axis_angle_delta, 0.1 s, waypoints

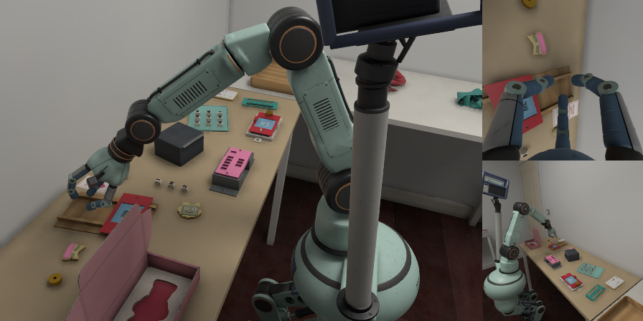R 533 222 967, 53 25 -81, 79 -47 38, 33, tips 0 -24 147, 22 12 146, -21 13 146. Base. Camera 16 793 1595, 21 -79 -58, -95 -30 7

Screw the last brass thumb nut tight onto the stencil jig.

position: -0.5 10.2 -2.6; rotation: -0.47 0.66 0.59 24.9; gripper: 3.9; thumb: 0.0 -0.3 0.0; index: 0.2 0.2 0.0; middle: -0.3 0.1 0.0
base: 0.0 0.1 0.0
